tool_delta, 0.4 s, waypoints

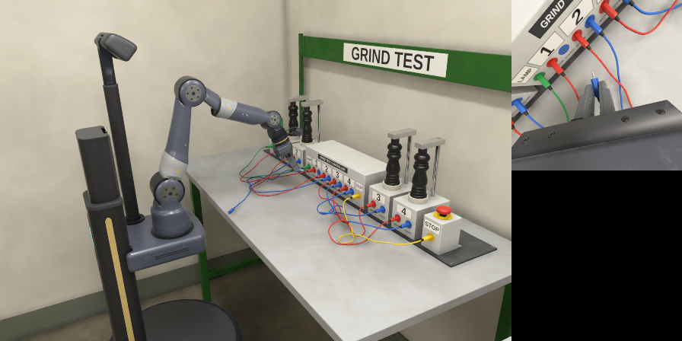R 131 638 1624, 43 90 -2, -6 0 -100, 11. Base. Camera 1581, -2 37 93, 100 5 0

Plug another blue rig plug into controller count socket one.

R523483537524500450489 B500500500
